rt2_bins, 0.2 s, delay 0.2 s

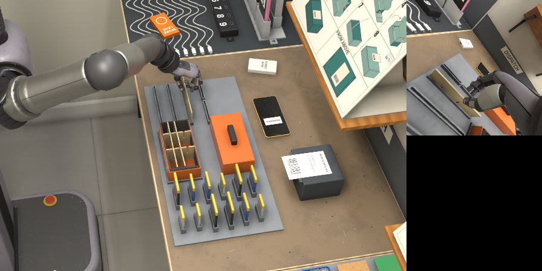R 533 3 85, 0 -1 -100, 100 0 0, 12, tips 13 27 105, 20 52 105, 6 52 106, -8 34 55. Base. Camera 280 -1317 1433, 15 64 -76, 98 -19 3

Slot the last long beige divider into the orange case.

0 128 128 128 128 128 128 216 128 128 128 128 128 128 128 128 128 128 128 128 128 128 128
